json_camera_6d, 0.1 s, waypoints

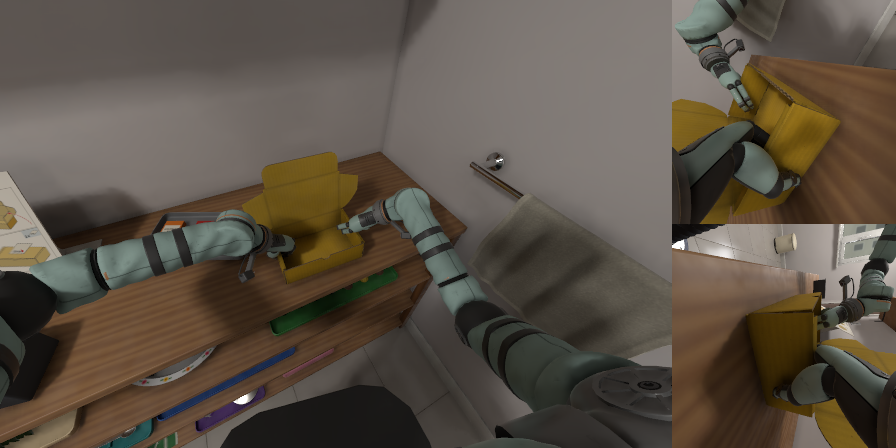R 40 9 714, -30 10 95, -90 28 -32, 3, tips 11 40 104, 17 55 104, 3 56 103. L -146 86 652, -23 46 86, -90 24 -37, 3, tips 11 -25 104, 17 -40 103, 3 -41 104. Base. Head -13 43. Camera 1420, 2 -68 -74
{"right": {"position": [0.040, 0.009, 0.714], "rotation": [0.298, 0.954, -0.008, -0.905, 0.280, -0.321], "gripper": 0.003, "thumb": [0.011, 0.040, 0.104], "index": [0.017, 0.055, 0.104], "middle": [0.003, 0.056, 0.103]}, "left": {"position": [-0.146, 0.086, 0.652], "rotation": [0.377, 0.855, -0.355, -0.897, 0.243, -0.368], "gripper": 0.003, "thumb": [0.011, -0.025, 0.104], "index": [0.017, -0.040, 0.103], "middle": [0.003, -0.041, 0.104]}, "base": [0.000, 0.000, 0.000], "head": [-0.229, 0.752]}

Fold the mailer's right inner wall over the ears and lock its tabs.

{"right": {"position": [0.034, 0.016, 0.719], "rotation": [0.297, 0.955, 0.004, -0.903, 0.282, -0.325], "gripper": 0.000, "thumb": [0.018, 0.073, 0.082], "index": [0.017, 0.044, 0.100], "middle": [0.003, 0.052, 0.102]}, "left": {"position": [-0.143, 0.084, 0.652], "rotation": [0.372, 0.858, -0.354, -0.901, 0.243, -0.358], "gripper": 0.000, "thumb": [0.015, -0.064, 0.082], "index": [0.015, -0.014, 0.084], "middle": [0.004, -0.035, 0.100]}, "base": [0.000, 0.000, 0.000], "head": [-0.224, 0.753]}
